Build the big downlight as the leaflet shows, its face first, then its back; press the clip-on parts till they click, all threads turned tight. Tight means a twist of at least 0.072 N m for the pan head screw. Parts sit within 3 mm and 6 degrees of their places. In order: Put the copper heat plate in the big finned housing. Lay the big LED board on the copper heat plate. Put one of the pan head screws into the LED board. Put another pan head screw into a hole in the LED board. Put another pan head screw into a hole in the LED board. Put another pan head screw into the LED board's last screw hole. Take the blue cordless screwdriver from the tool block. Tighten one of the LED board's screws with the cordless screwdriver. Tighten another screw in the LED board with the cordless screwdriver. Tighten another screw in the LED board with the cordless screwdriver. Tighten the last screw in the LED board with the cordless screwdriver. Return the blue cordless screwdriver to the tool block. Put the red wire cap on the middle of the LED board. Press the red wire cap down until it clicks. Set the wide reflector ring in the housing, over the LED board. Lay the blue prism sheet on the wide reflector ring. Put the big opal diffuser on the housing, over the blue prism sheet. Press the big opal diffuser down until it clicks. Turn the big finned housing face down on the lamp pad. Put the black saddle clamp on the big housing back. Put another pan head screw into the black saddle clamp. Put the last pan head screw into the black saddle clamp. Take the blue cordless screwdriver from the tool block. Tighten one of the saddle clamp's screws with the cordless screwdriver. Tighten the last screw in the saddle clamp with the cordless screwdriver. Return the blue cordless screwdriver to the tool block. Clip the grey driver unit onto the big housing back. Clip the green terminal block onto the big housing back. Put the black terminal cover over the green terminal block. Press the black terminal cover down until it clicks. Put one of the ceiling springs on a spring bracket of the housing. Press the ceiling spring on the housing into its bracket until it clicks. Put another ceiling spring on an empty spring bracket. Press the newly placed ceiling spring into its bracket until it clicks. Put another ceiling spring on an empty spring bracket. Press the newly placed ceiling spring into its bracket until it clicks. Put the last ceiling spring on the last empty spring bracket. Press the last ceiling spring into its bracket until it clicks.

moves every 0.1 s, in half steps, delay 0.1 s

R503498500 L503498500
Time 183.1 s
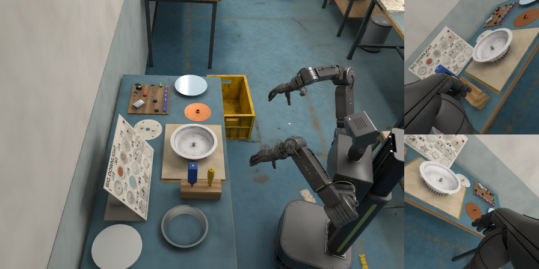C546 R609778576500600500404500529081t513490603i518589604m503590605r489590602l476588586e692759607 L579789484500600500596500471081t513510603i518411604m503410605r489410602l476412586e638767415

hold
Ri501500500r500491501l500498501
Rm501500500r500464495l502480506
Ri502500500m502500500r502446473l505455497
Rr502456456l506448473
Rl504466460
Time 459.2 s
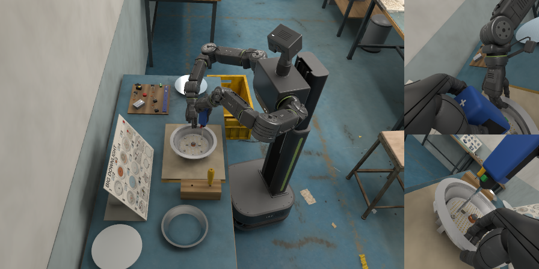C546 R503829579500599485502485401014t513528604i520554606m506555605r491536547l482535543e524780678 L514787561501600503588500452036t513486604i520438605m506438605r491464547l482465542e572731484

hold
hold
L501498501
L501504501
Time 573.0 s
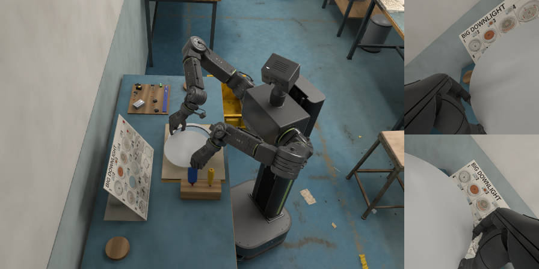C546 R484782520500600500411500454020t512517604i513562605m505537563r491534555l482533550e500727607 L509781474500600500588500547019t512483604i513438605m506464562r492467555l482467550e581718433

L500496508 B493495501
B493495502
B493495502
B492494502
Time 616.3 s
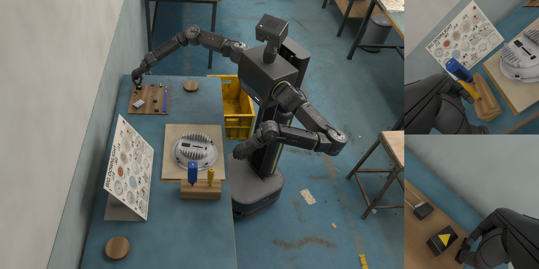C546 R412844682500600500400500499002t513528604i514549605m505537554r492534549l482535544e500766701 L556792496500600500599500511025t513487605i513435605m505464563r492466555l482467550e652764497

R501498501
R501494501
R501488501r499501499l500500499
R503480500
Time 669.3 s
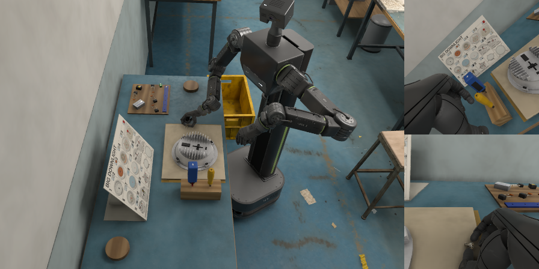C546 R492847593471579445408494539006t515526590i515553592m505536563r492534556l482533550e536806682 L556767495500600500599500511025t513487605i513435605m505464563r492466555l482467550e652739497

R500506503t500500501
R500498503e494498500
hold
hold
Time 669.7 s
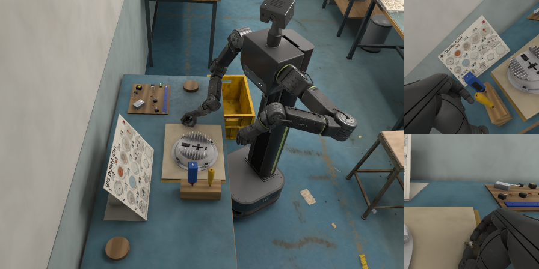C546 R493847593471579445408494539005t515527590i515553592m505536563r492534556l482533550e537807682 L556767495500600500599500511025t513487605i513435605m505464563r492466555l482467550e652739497

Rt499499502
Rt499499501
hold
R500500503500506500500t498499501
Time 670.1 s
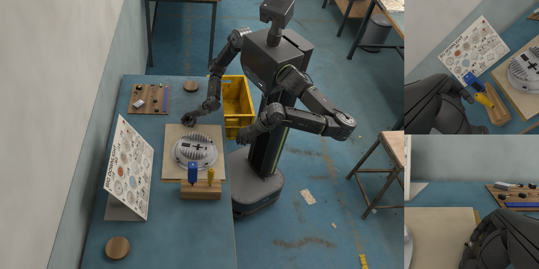C546 R493847593471579445408494539005t515526591i515553592m505536563r492534556l482533550e537807682 L556767495500600500599500511025t513487605i513435605m505464563r492466555l482467550e652739497

R500500503500518500500e531518477
R500500503500524500500e545526469
Rt499499500e547522473
hold
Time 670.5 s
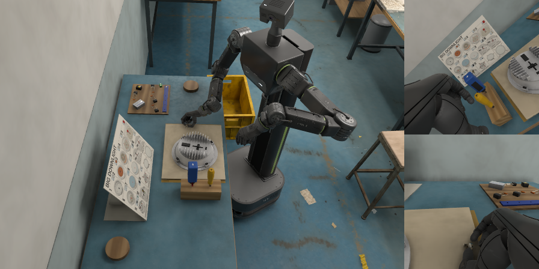C546 R492847593466579449413494548006t514526591i515553592m505536563r492534556l482533550e542810678 L556767495500600500599500511025t513487605i513435605m505464563r492466555l482467550e652739497

Re527510490
hold
hold
R500502503t499500500
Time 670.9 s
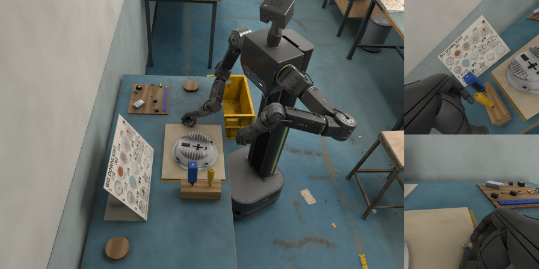C546 R492847593465579449413494549006t514526591i515553592m505536563r492534556l482533550e545811677 L556767495500600500599500511025t513487605i513435605m505464563r492466555l482467550e652739497

hold
Rt500504500i501495500
hold
Ri501495500
Rt500503500i501495500
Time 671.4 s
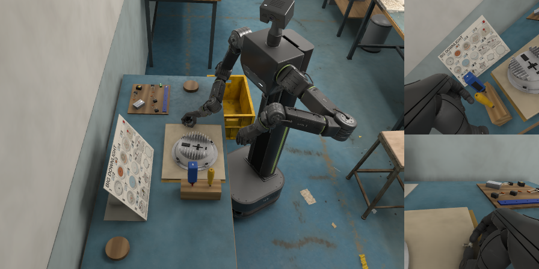C546 R492847593465579449413494549001t515529590i516549592m505536563r492534556l482533550e546811677 L556767495500600500599500511025t513487605i513435605m505464563r492466555l482467550e652739497

Ri500495499
Rt500499500i500498499r500500499
Rt500499499m500500498r500500498l500500499
Rl500500498
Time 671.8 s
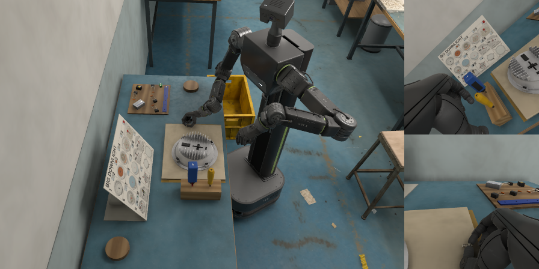C546 R492847593465579449413494549000t515529591i516547592m505536563r492534555l482533550e546811677 L556767495500600500599500511025t513487605i513435605m505464563r492466555l482467550e652739497

Rm500500498r500500498
R501496501t499502500i500498499m500500498e514504494
R501494501e521506493
R501492501l500501499e524506493
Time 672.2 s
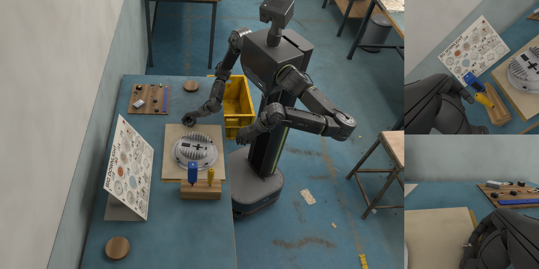C546 R492847593465579449413494549000t515528590i516546592m505536560r492534553l482533548e547811677 L556767495500600500599500511025t513487605i513435605m505464563r492466555l482467550e652739497

R501492501r499501499e521506493
R500490503e521504493
Re517504494
R500494503t501502499
